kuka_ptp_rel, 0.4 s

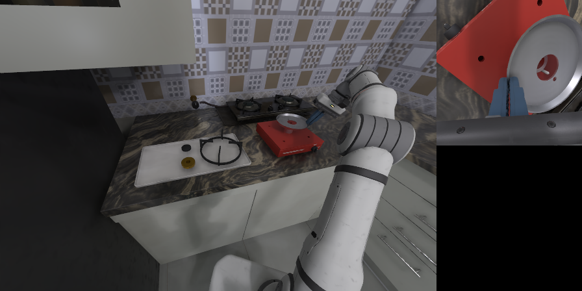R joints 15 40 49 24 95 -10, 702 -79 129, 3 42 -91, 5 91 42, 2. Torso joints 327. Camera 6 173 479, 74 21 -64, 27 -96 0

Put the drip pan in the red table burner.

PTP_REL {A1 -0.19, A2 -0.69, A3 2.41, A4 -0.04, A5 -1.64, A6 -0.55}
GRIP(0.0)
